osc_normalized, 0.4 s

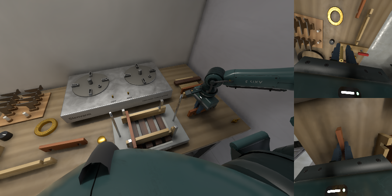R 356 -379 839, 0 0 -100, 100 7 0, 11. L 450 431 1037, 0 1 -100, -100 1 0, 18. Base. Head -18 48. Camera 105 -24 1317, 64 -21 -74, -31 -95 0

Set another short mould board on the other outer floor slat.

[-0.006, 0.028, 0.381, 0.002, -0.004, 0.142, 1.00, 0.000, 0.000, 0.000, 0.000, 0.000, 0.000, 0.67, 0.000, 0.000, 0.000, 0.000, 0.000]
